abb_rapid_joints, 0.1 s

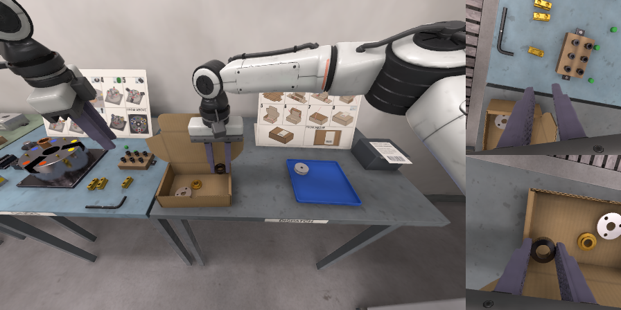R joints 108 7 -107 78 112 -81 70, 482 2 96, -1 -1 -100, 6 100 -1, 35. L joints 123 51 -110 93 105 -88 -35, 514 295 199, 17 -1 -99, 95 28 16, 26. Torso joints 343. Base. Head -5 43. Camera 153 -7 457, 73 -7 -68, -9 -100 0
T_ROB_R: MoveAbsJ [108.3,7.0,-107.1,77.5,111.6,-80.8,69.5], vmax, fine, tool0;
T_ROB_R: g_MoveTo 34.6;
T_ROB_L: MoveAbsJ [123.2,51.0,-109.6,92.8,104.8,-88.4,-34.9], vmax, fine, tool0;
T_ROB_L: g_MoveTo 26.0;
Set_torso [342.6];
Set_base [0.0,0.0,0.0];
Set_head [-5.3,43.1];

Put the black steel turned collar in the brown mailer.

T_ROB_R: MoveAbsJ [103.4,3.6,-108.5,74.8,108.1,-77.1,70.3], vmax, fine, tool0;
T_ROB_R: g_MoveTo 18.0;
T_ROB_L: MoveAbsJ [123.2,51.0,-109.5,92.7,104.9,-88.3,-34.9], vmax, fine, tool0;
Set_base [0.2,0.0,0.0];
